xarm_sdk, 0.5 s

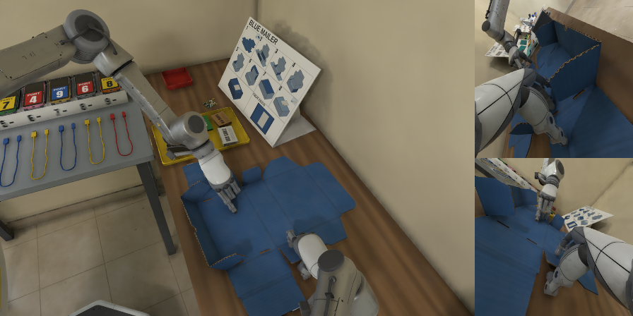R 684 -160 13, 7 33 -94, 19 92 34, 26, tips 15 22 122, 17 80 124, 7 47 80, -10 44 71. L 628 106 15, 32 -3 -95, 4 100 -2, 81, tips 9 11 133, 25 -115 134, 7 -58 135, -12 -60 131. Base. Camera 371 -407 795, 34 59 -74, 86 -50 -1
right.set_servo_cartesian([684.0, -159.7, 12.7, 160.2, 0.0, 168.6])
right.set_gripper_position(209)
right.move_thumb(15.0, 21.8, 121.9)
right.move_index(16.9, 80.2, 123.7)
right.move_middle(6.5, 47.0, 80.4)
right.move_ring(-10.5, 43.5, 70.9)
left.set_servo_cartesian([627.7, 106.3, 15.0, -178.8, 18.8, 178.3])
left.set_gripper_position(663)
left.move_thumb(8.7, 10.5, 132.6)
left.move_index(24.7, -115.2, 133.8)
left.move_middle(6.7, -57.7, 134.8)
left.move_ring(-11.5, -59.6, 131.4)
base.move(0.0, 0.0, 0.0)

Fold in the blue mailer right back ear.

right.set_servo_cartesian([687.5, -132.7, 31.6, 160.2, 0.0, 168.6])
right.set_gripper_position(222)
right.move_thumb(15.0, 20.6, 122.0)
right.move_index(16.9, 80.3, 123.8)
right.move_middle(6.5, 47.0, 80.5)
right.move_ring(-10.4, 43.5, 70.5)
left.set_servo_cartesian([626.8, 110.4, 0.1, -180.8, 18.2, 178.0])
left.set_gripper_position(652)
left.move_thumb(8.5, 10.3, 132.7)
left.move_index(28.6, -104.7, 136.9)
left.move_middle(6.1, -66.6, 139.4)
left.move_ring(-11.5, -58.9, 130.5)
base.move(0.0, -0.1, 0.0)
